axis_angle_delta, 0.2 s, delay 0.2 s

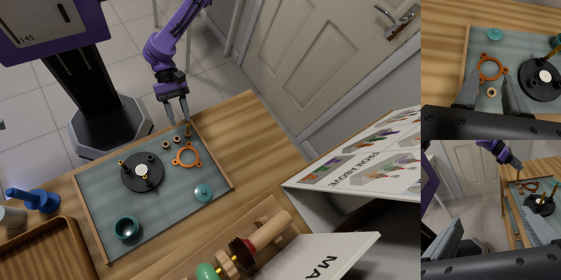R 352 -170 263, 1 92 -40, 100 1 5, 94. L 512 241 149, 74 -6 -66, -8 -100 0, 38. Camera 822 87 781, -29 29 -91, 49 86 12

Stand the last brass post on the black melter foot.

right position: 0.0 0.0 0.0
left position: -0.2 2.8 -0.5; rotation: -0.03 0.01 1.00 1.4
